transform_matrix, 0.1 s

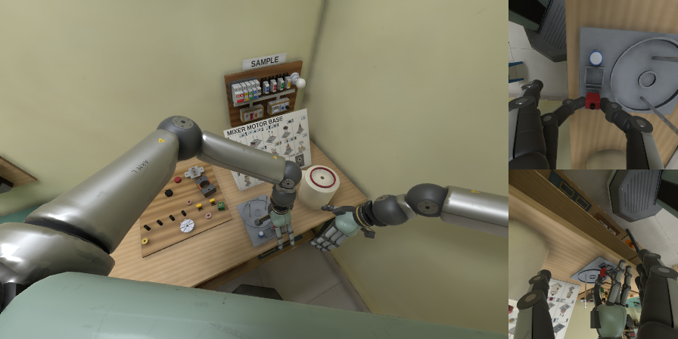R 400 -207 947, 11 46 -88, -97 25 1, 126, tips 0 -75 145, 23 74 147, 0 74 147, -23 74 146. L 412 -47 877, -3 1 -100, 86 51 -2, 16, tips 0 17 145, 23 -80 144, 0 -17 146, -23 -89 140. Base. Head 7 51. Camera 131 6 1571, 62 7 -78, 11 -99 0
right matrix: -0.223 -0.968 0.114 0.400 -0.852 0.251 0.460 -0.207 -0.474 0.006 -0.880 0.947; gripper: 0.126; thumb: 0.000 -0.075 0.145; index: 0.023 0.074 0.147; middle: 0.000 0.074 0.147; ring: -0.023 0.074 0.146
left matrix: -0.510 0.860 -0.028 0.412 0.860 0.510 0.010 -0.047 0.023 -0.019 -1.000 0.877; gripper: 0.016; thumb: 0.000 0.017 0.145; index: 0.023 -0.080 0.144; middle: 0.000 -0.017 0.146; ring: -0.023 -0.089 0.140
base: 0.000 0.000 0.000
head: 0.115 0.890

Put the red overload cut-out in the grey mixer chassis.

right matrix: -0.224 -0.968 0.114 0.400 -0.852 0.251 0.459 -0.207 -0.473 0.006 -0.881 0.947; thumb: 0.000 -0.076 0.145; middle: 0.000 0.074 0.146
left matrix: -0.513 0.858 -0.027 0.411 0.858 0.513 0.010 -0.046 0.022 -0.018 -1.000 0.875; gripper: 0.001; thumb: 0.000 0.002 0.139; middle: 0.000 0.006 0.136; ring: -0.023 -0.090 0.140
